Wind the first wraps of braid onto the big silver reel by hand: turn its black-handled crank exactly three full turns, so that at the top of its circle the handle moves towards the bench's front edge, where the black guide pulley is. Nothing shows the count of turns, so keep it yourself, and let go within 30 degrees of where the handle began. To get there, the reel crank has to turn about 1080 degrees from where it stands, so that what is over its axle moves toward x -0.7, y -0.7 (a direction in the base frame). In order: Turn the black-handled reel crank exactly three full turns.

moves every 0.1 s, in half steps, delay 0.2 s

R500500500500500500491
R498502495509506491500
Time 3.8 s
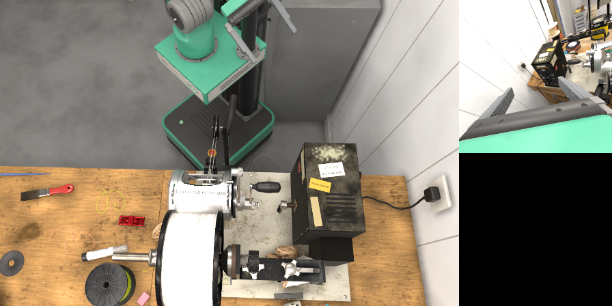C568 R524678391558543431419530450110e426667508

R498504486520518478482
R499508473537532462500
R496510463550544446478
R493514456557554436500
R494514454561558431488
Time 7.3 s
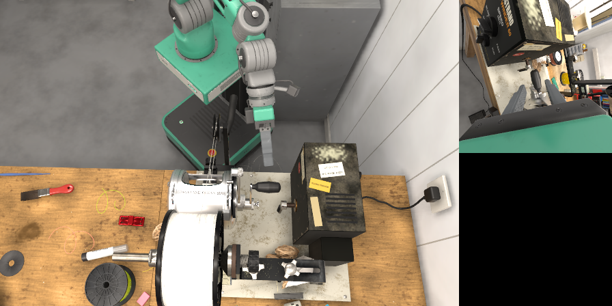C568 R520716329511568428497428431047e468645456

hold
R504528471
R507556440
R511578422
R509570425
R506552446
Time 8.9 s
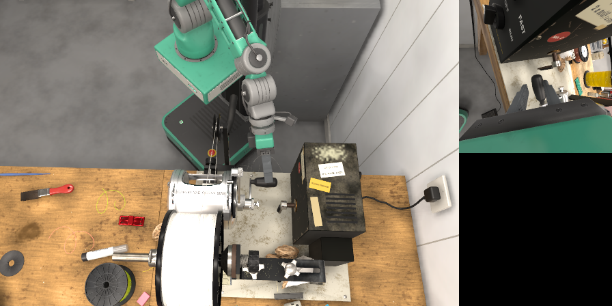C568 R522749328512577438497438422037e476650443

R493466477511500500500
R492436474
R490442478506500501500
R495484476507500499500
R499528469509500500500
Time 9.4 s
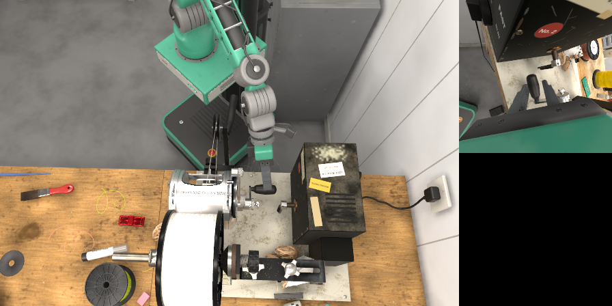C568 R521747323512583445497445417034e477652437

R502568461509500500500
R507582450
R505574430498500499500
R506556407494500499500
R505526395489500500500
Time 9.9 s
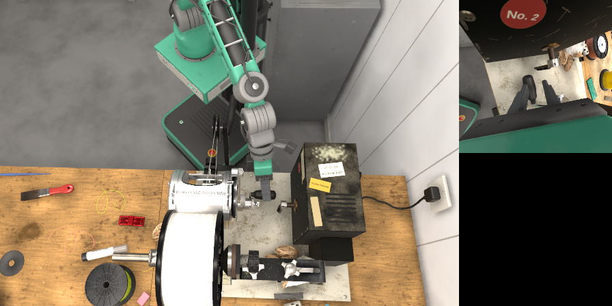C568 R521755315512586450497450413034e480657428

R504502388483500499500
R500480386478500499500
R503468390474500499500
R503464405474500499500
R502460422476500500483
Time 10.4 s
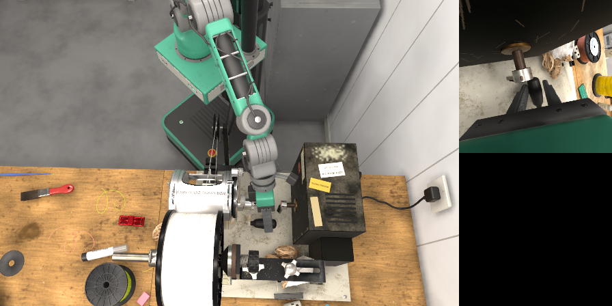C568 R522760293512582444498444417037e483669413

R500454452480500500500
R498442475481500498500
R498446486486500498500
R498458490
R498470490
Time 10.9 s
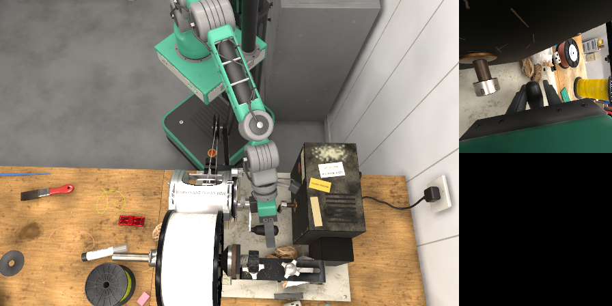C568 R522753283512573433498433426037e484672410

hold
hold
hold
hold
hold
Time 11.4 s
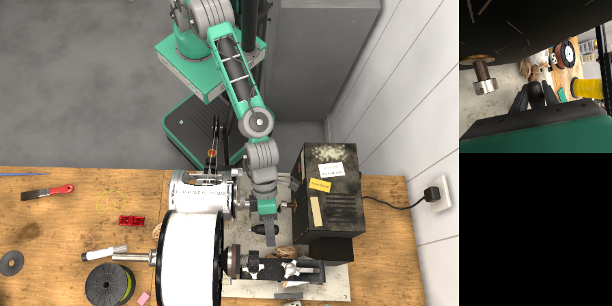C568 R522751283512573432498432427032e484671411

R498450486491500500500
R498420484487500501500
R500398491483500499500
R500392504485500500500
R500404529487500499500
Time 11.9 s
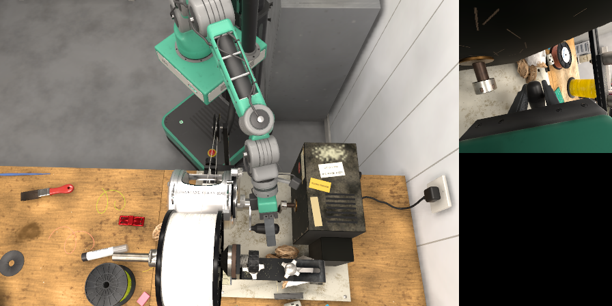C568 R522747283511570429498429430032e484669413

R501414553489500500500
R500426583
R500446605
R497468621504500500500
R496488627511500500510
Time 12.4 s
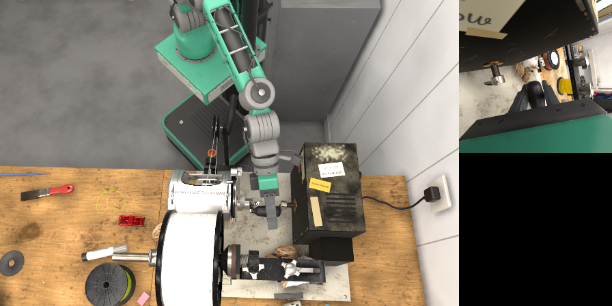C568 R522734293511564424498423436032e481659424

R495510625515500500500
R494528622518502499503
R493550615522502499500
R495570601524502500500
R498590569524500500500
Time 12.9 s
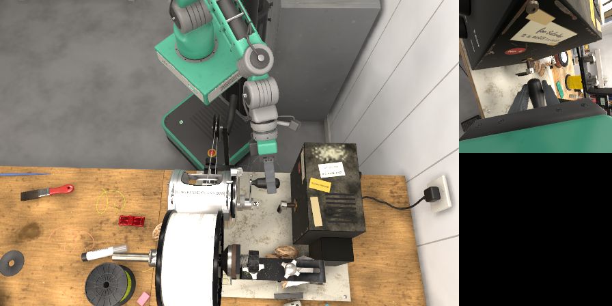C568 R523735318512569428498428430038e476651441

R500610544526500501500
R500602515526500501500
R499580497523500502500
R494526489519500502506
R493476486
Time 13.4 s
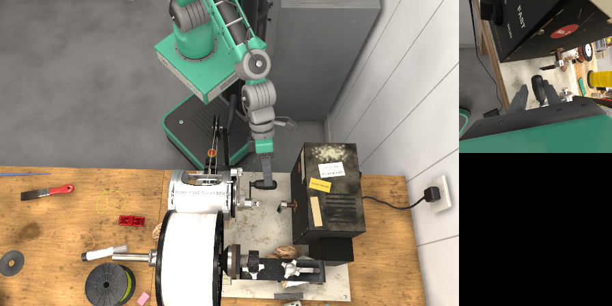C568 R522752326512579440497439421038e477652440

R490446483509500500500
R493442477504500500500
R493482475507500499500
R498528471509500500500
R502570461509500500500
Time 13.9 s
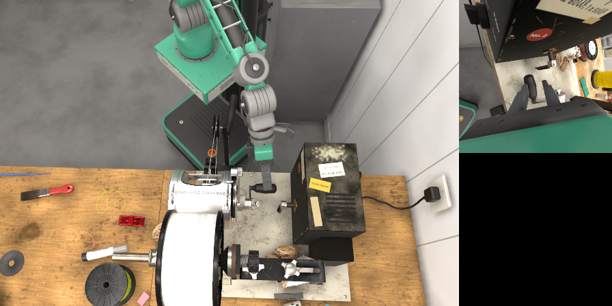C568 R521745322512583446497446416035e477652437

R506584452
R506578428498500499500
R505560404494500499500
R506528393489500500500
R504502388483500499500
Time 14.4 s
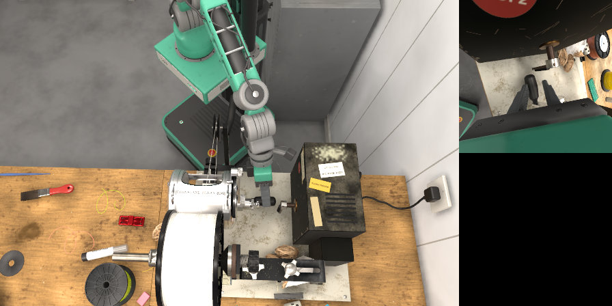C568 R521758311512586450497450414035e480659425

R503478383477500498500
R504468386474500499500
R504466403474500499500
R502462422476500500482
R500448452478500499500
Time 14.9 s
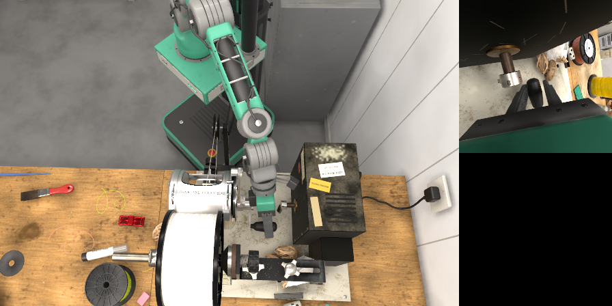C568 R522759289511580441498441419038e484671411

R500438476483500499500
R500444485486500498500
hold
hold
hold
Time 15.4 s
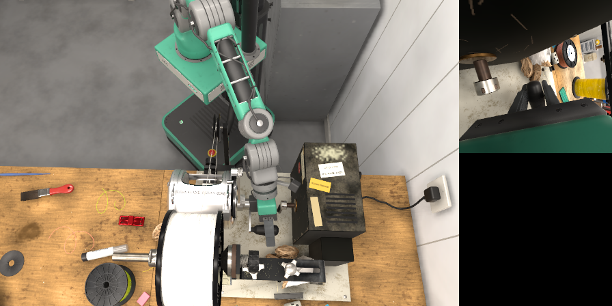C568 R522752283511573432497432427033e484671411

R498474490
hold
hold
hold
hold
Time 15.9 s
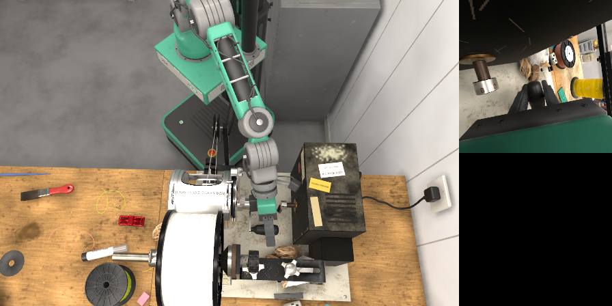C568 R522751283512572432497432427032e484671411

R499446487493500501500
R498418484488500501500
R500396491485500500500
R500388504483500499500
R502398529486500498500
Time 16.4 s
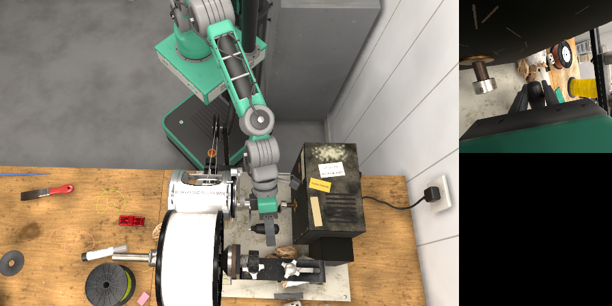C568 R522748283511570430498429429032e484670413

R502412555487500499500
R502426584
R500448605
R498472619504500500500
R496494627511500500510
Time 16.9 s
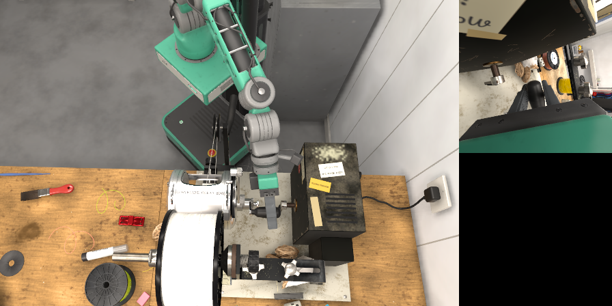C568 R522733293511563423497423436032e481659425

R495516629517500501500
R494536622520500500500
R494558611522500499500
R496576597524502500500
R501606568528500501489
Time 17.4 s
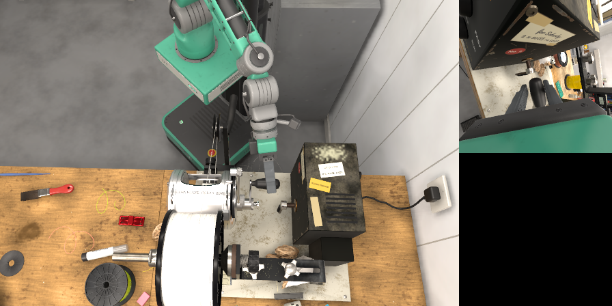C568 R522734318512568428498428431045e476651442

R499620541530500502500
R498612510528500501500
R497586488524500500500
R496528481518500499500
R491474481513500501500
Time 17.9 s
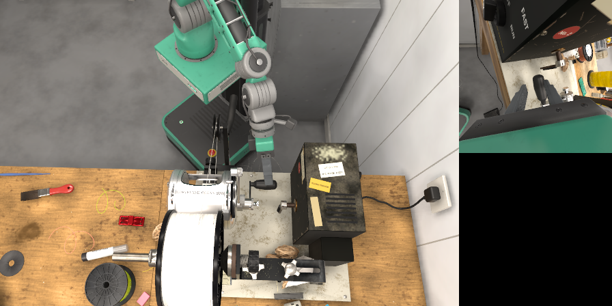C568 R523752327512579439497439421037e477652441

R490444478508500501500
R492444479506500501500
R495486476507500499500
R498530471509500500500
R502570461509500500500
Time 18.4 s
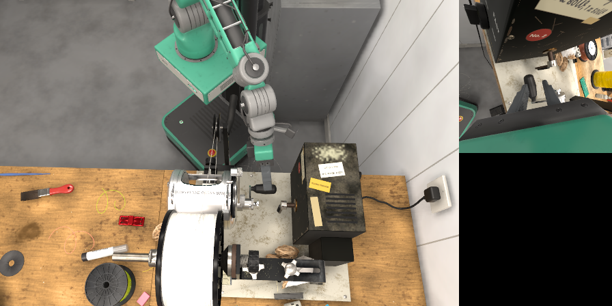C568 R521745322512583446497446416035e477652437

R506584452
R505576430500500500500
R505560406496500500500
R506530393489500500500
R504504388483500499500
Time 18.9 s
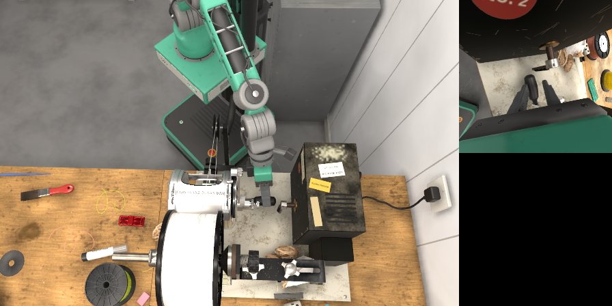C568 R521758311512586450497450413035e480659425

R502478383477500498500
R504468386474500499500
R504464403474500499500
R503462420474500499482
R500452450477500498500
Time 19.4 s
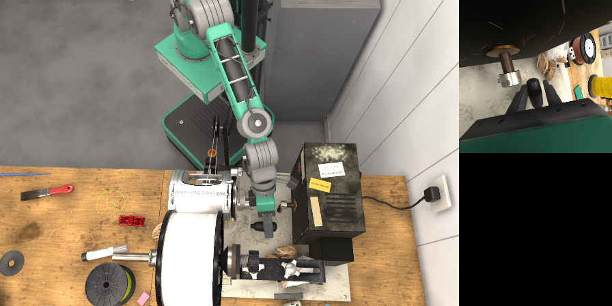C568 R522758289511580442498441419038e484671411

R499440473480500500500
R499444487
hold
hold
hold
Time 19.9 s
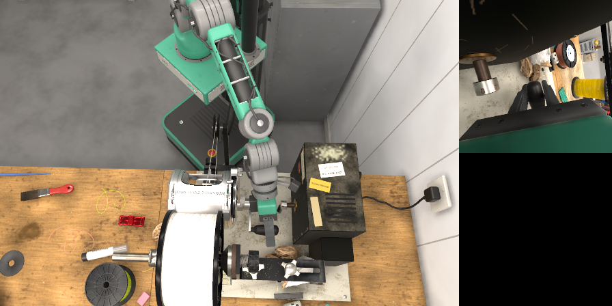C568 R522752283511573432498432427032e484671411

R500472491
hold
hold
hold
R499476493
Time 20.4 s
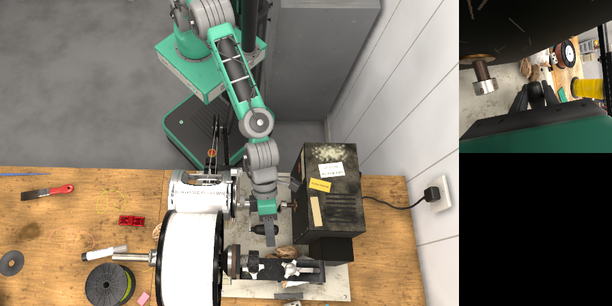C568 R522752283511572432498432427032e484671411

R498464490496500498500
R499436487491500500500
R499410487487500501500
R500392496483500499500
R501392513484500497500
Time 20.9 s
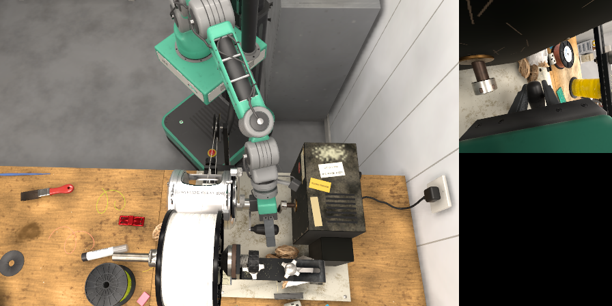C568 R522749282511571431498430428032e484671412

R503404538487500499500
R502418564491500500500
R501434592
R499442616498500499500
R498466628505500498500
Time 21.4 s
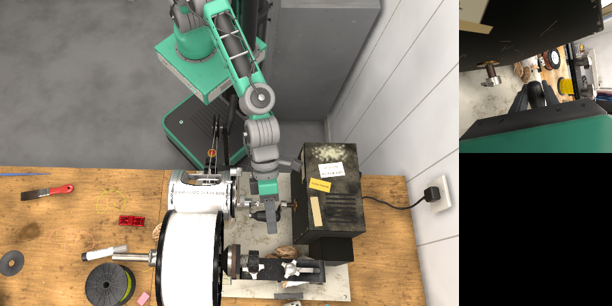C568 R522735290511564424498424435033e482662422

R495486625511500500500
R493498604513500501500
R494514567511500500516
R495504526
R496496500504502500500
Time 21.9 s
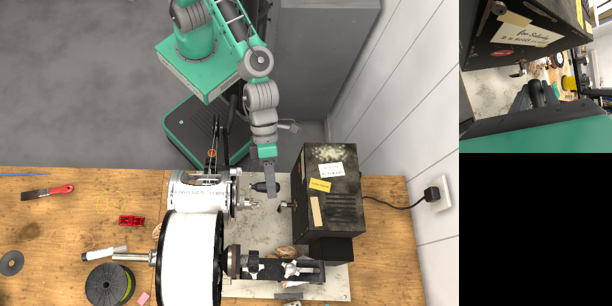C568 R522732312512567426498426433032e477652440

R496494494
hold
hold
hold
hold
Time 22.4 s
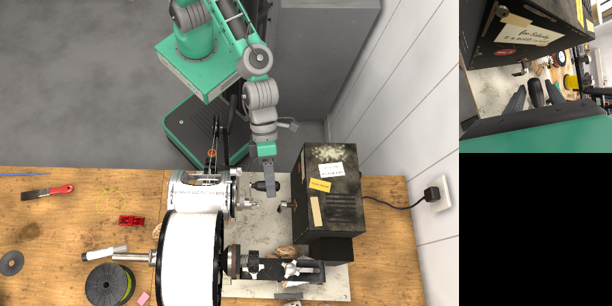C568 R522731313512568428498427431048e476651440

hold
hold
R497480523500500500508
R493458545500500500516
R489430569
R487420584
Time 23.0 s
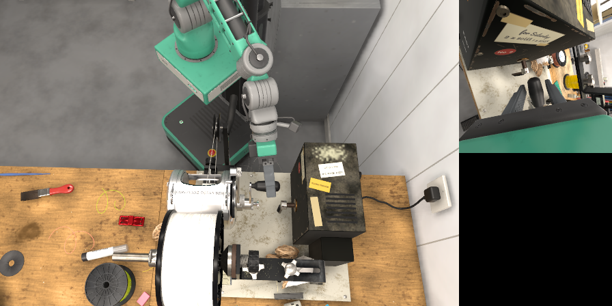C568 R522731314511568428498428431048e476651441

R485416588
R487418588
R488428576
R491446560
R494470534
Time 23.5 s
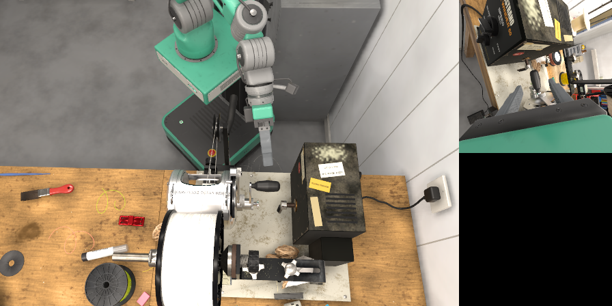C568 R519713332512568427498427432064e466645459

R496488514
R499498502
hold
hold
hold
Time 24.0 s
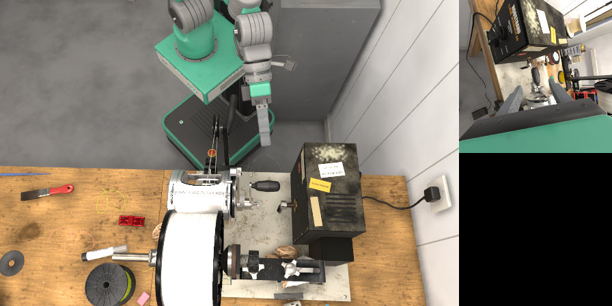C568 R518706340512568428498427431064e461645466

hold
hold
hold
hold
hold
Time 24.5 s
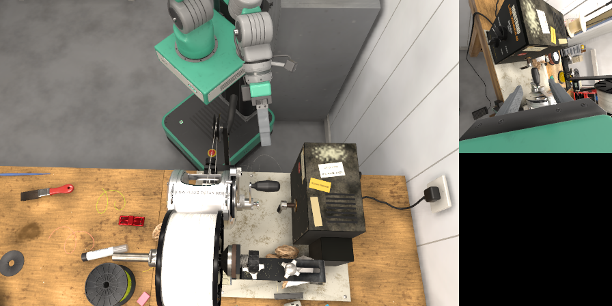C568 R518706340512568428498427431064e461645466

hold
hold
hold
hold
hold
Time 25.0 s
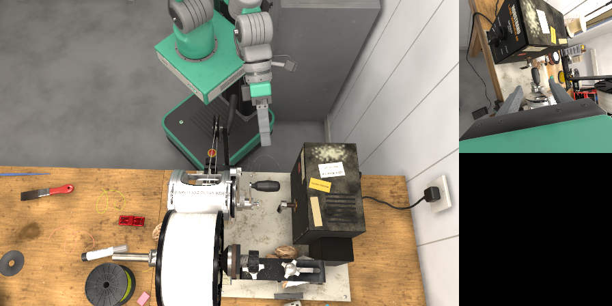C568 R518706340512568428498427431064e461645466

done
